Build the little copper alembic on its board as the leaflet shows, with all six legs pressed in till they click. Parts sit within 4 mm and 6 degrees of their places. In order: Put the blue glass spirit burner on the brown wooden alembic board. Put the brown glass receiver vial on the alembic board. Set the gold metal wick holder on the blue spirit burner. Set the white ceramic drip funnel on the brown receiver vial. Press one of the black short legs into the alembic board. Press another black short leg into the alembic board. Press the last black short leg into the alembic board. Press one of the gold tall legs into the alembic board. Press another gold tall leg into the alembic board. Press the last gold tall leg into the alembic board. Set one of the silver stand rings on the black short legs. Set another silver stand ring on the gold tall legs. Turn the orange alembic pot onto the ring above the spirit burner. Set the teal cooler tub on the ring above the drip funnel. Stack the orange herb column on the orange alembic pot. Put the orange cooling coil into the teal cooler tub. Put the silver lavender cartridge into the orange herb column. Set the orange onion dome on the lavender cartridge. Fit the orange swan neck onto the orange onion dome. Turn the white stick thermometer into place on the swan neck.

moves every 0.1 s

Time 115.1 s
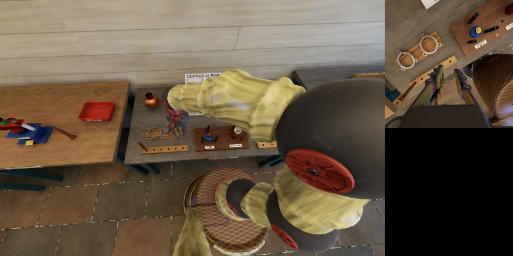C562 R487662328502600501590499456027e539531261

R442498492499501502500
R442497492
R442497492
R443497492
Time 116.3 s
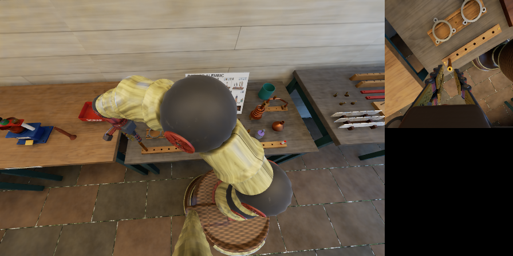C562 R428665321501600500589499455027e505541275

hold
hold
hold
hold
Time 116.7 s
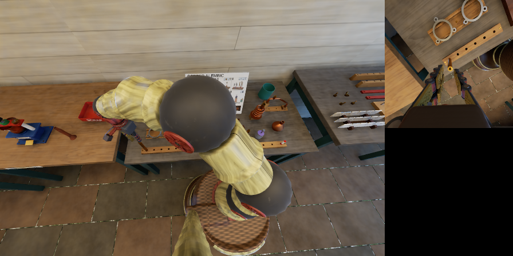C562 R427666321500600500589500455027e505542275

R503511499
R504523499
R504533499
R501532500
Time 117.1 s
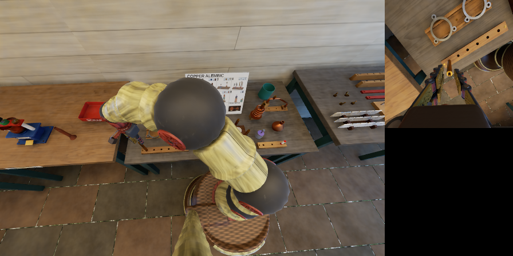C562 R428676321500600500589500455027e502544277

R501528499
R501519499
R501508499
hold
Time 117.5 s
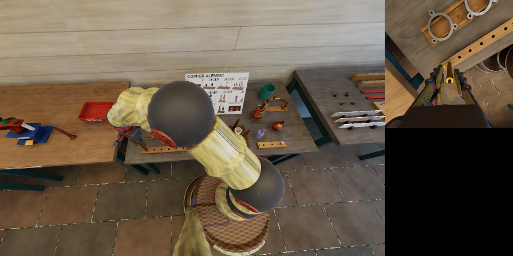C562 R428684321500600500589500455027e498547279

hold
R502498499500500500474
hold
R501498499
hold
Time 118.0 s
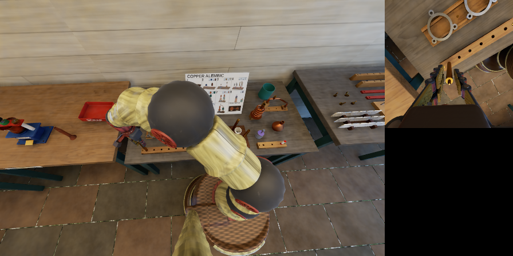C562 R428684321500600500589500455025e498547279

hold
hold
hold
hold
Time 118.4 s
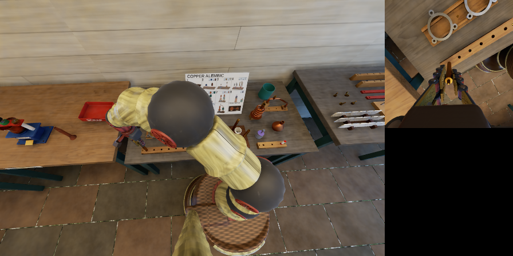C562 R428684321500600500589500455015e498547279

hold
hold
R501497499
R501490499
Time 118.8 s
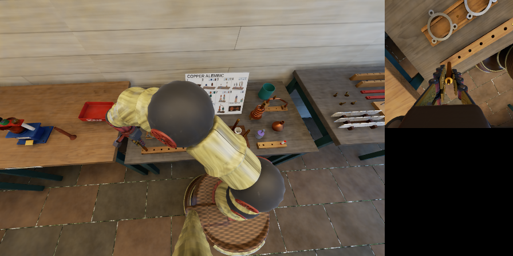C562 R428683321500600500589499455015e498547279

R502481499
R506471500500499501500
R514465501
R529464503500498500500
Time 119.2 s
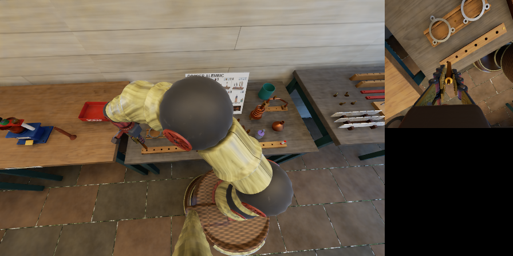C562 R432672321499600500590501456015e504543276

R543467505500497499500
R554475506500497499500
R557480507500497499500
R559485507500496499500
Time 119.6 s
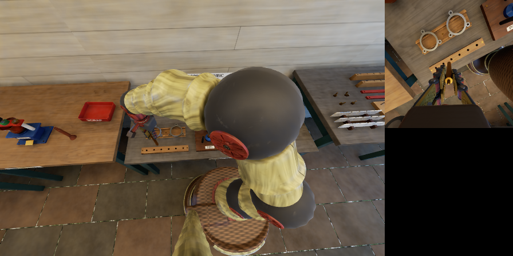C562 R453663324499600500592501460015e520535271

R558487507500496499500
R559489507500496499500
R560489507501496499500
R560488507501496499500
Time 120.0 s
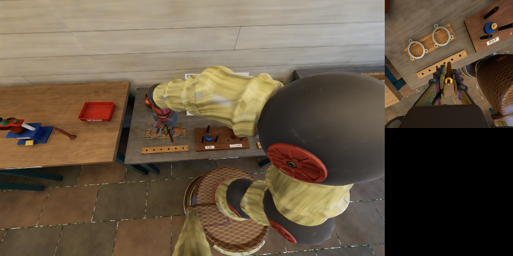C562 R473659326499600500594501465015e534531263

R560488507501496498500
R560488507500496498500
R560489507500496498500
R560488507500496499500
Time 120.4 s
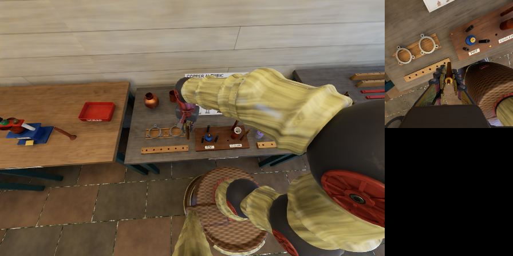C562 R499654329499600500596501471015e545529254

R560488507500496499500
R560488507500496498500
R560489508501496498500
R560489508501495498500
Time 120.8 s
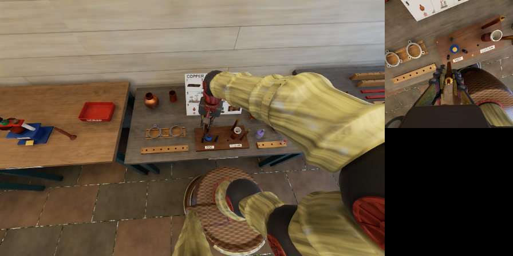C562 R520651332498600500597501475015e549529246

R560490507500495498500
R560494507500496498500
R560501508500496498500
R557513507500496498500
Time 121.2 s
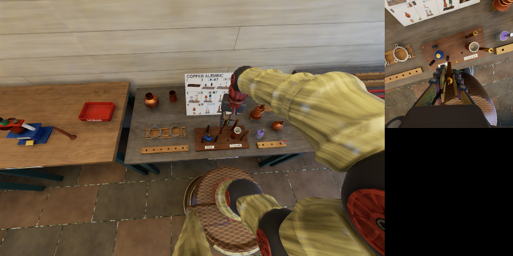C562 R546649335499600500598501482015e548529244

R552525506500496498500
R541539505501497499500
R530547504501497499500
R518548501500497499500
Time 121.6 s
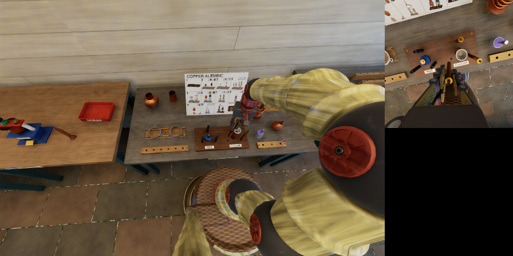C562 R561666337499600499599501487015e548530255

R509542501
R503531500501498499500
R501521499
R501509499
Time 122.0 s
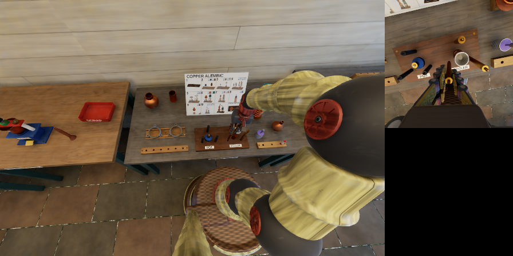C562 R562678337500600500599500489015e550533265

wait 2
R500499499
hold
R500501499
R499503499
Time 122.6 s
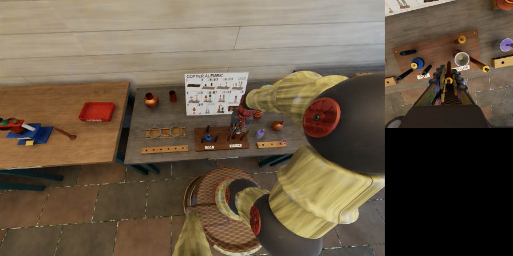C562 R562678337500600500599500489015e550533266

R499504499
R500503499
R501502499
R501502499
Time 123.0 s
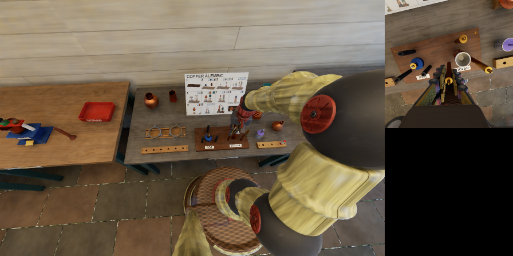C562 R562681337500600500599500489015e551534267

R501502499
R500503499
R500503499
R500503499
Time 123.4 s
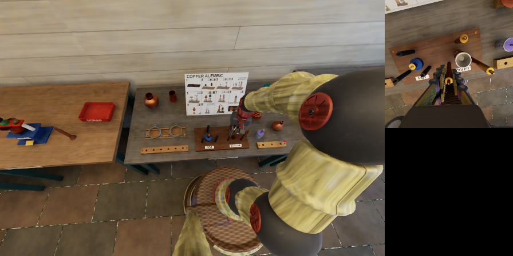C562 R562682337500600500599500489015e551534269

R500502499
hold
hold
hold
R501501499
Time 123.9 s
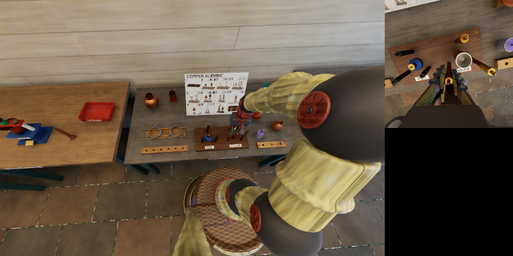C562 R562683337500600500599500489015e551534269

R501504499
R500506499
R500509499
R500511499
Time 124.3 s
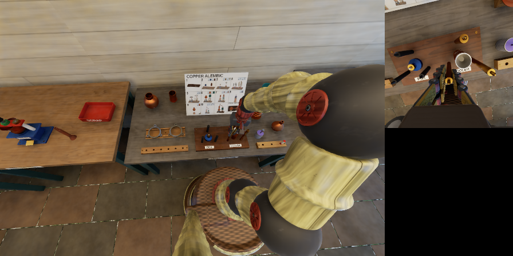C562 R562684338500600500599500489015e551535271

R499512499
R499513499
R499512499
R499506499
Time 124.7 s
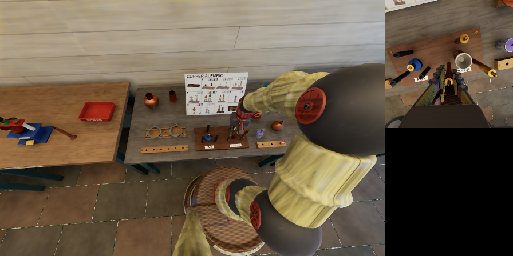C562 R562684338500600500599500489016e551535273

R499499498
R499498498
hold
hold
R500498498
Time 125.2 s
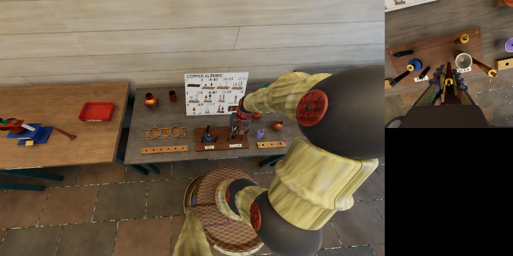C562 R562684337500600500599500489015e551535270

hold
hold
hold
R500498498500500500511
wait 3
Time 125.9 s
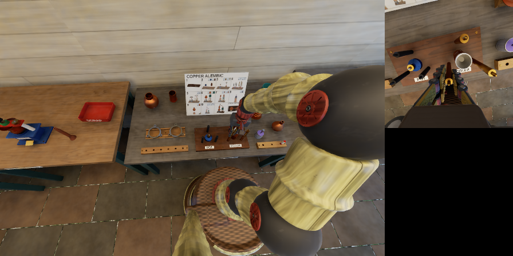C562 R562684337500600500599500489015e551535270

hold
hold
R500499500
hold
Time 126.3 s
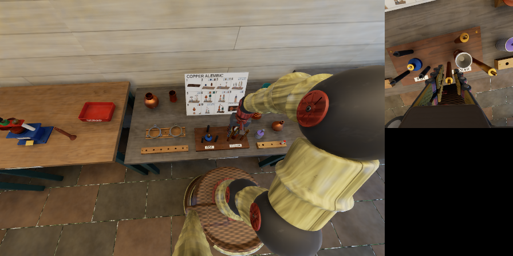C562 R562684337500600500599500489026e551535270

R500495500
R500486499
R500474499
R500461499
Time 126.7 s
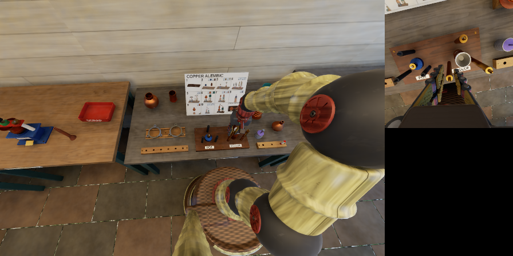C562 R562681337500600500599500489026e550533266

R496455500500502500540
R486461503500506501540
R473475506499510501540
R459492510499515500540
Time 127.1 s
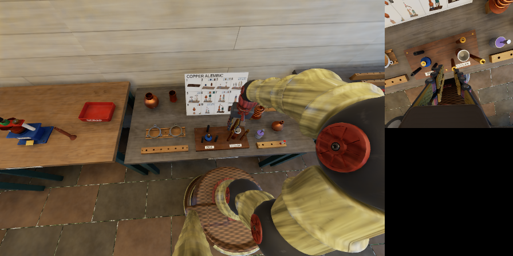C562 R558665338500600501599500484026e548530257

R451505511500519500540
R450512511500520501540
R453515509500520502540
R456516509500520502540
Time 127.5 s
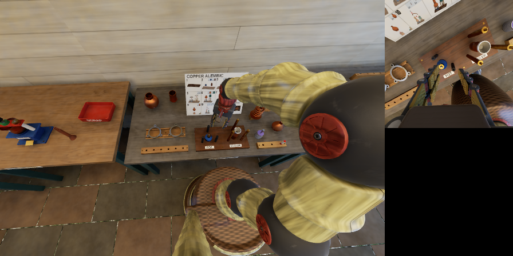C562 R537668343501600500590499456054e546531264

R457517508501521501540
R458517509501521501540
R458517509501520502540
R459517509500520502540
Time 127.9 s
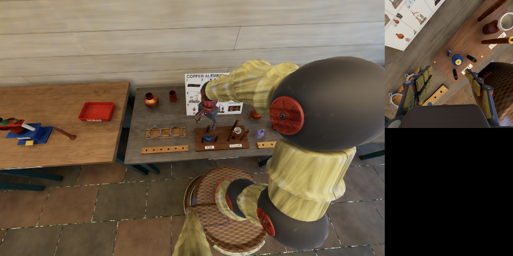C562 R520676347501600500574499432090e541534274

R459516508500520501500
R459516508501521501500
R458517508501520502500
R458517509500520502500
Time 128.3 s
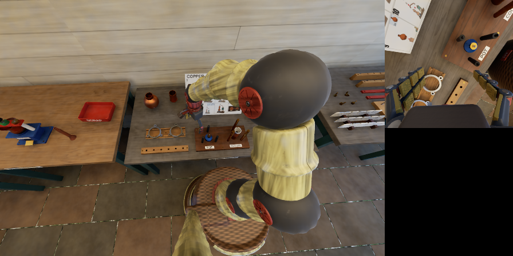C562 R503683350501600500551499414121e533538283

R457517510500520501500
R455518510501521501500
R455520509501520501500
R457523509501519502500
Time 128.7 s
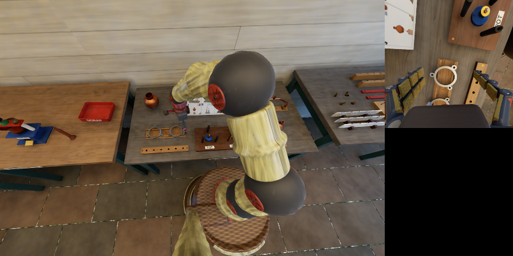C562 R487689354501600500528499404121e522545292

R464525508501516502500
R477524505500512501500
R489518502500507501500
R498509500
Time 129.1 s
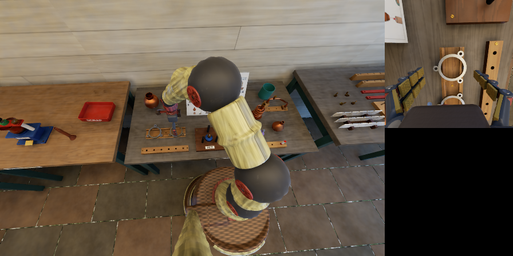C562 R475699357501600499508499400121e514552299

R501502499501501501500
hold
hold
R501508499
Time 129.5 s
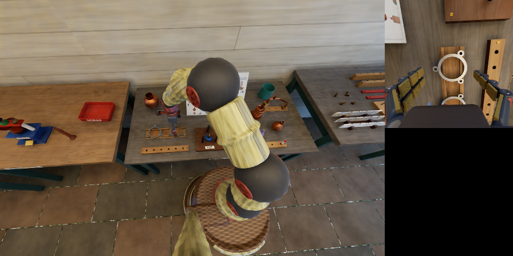C562 R474701357500600500506500400121e513552300

R502517498
R503524497
R503523498
R503520498
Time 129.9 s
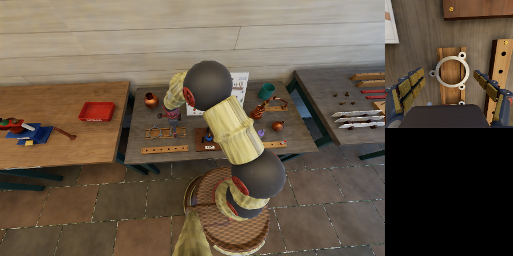C562 R475710357500600500506500400121e511557303

R502514499
R501506499
R501501499
hold
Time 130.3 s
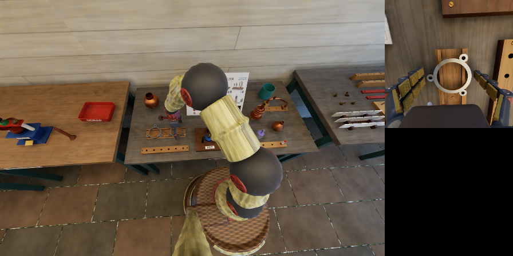C562 R475714356500600500506500400121e510559305

R501498499500500501480
hold
hold
hold
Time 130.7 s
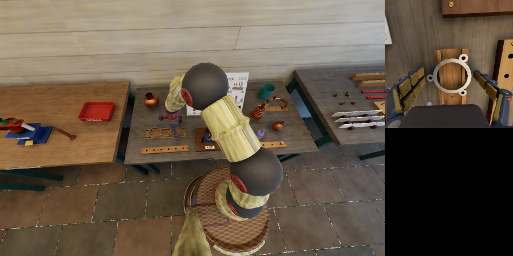C562 R475714356500600500506500400120e510559305

hold
hold
hold
hold
R501496500
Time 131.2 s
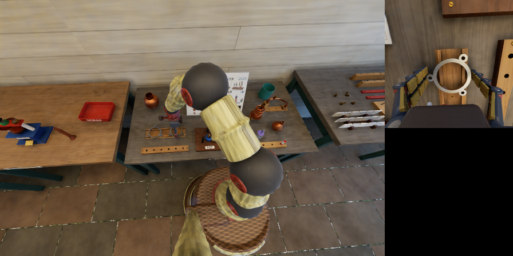C562 R475714356500600500506500400105e510559305

R501487499
R504475499
R512461496
R523452494
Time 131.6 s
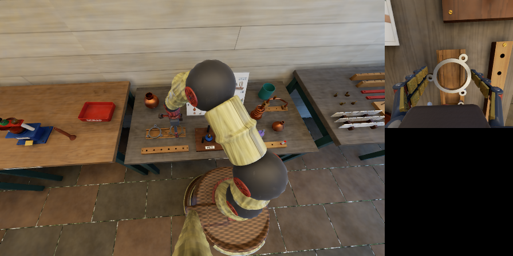C562 R476708356499600500506500400105e514554301

R535453491
R544460489500500499500
R551468487
R553473487
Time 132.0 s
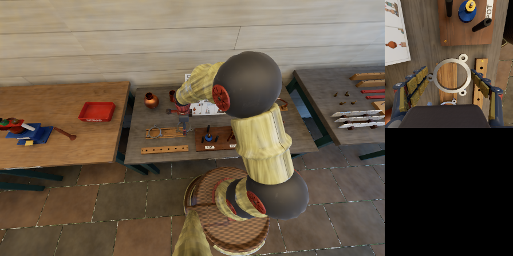C562 R490691353499600501506501400105e527542289

R556477486
R557480486
R558484486
R556489486
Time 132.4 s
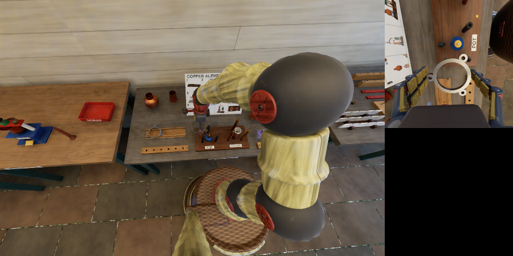C562 R515682347499600501506501400105e538536278

R548499488
R538509491
R523516494
R510516497
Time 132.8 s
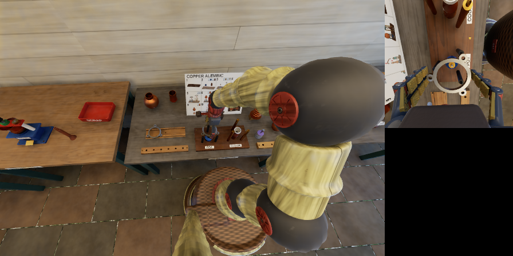C562 R529684343499600500506501400105e543536276

R503510499
hold
hold
hold
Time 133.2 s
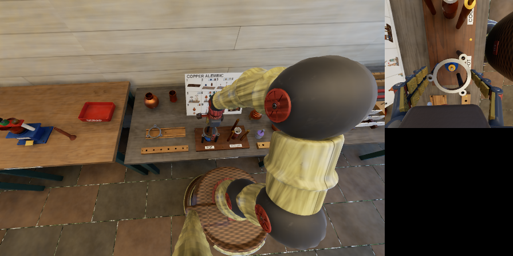C562 R531687343500600500506500400105e543537277

R501498499
hold
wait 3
R501500499
R501502498
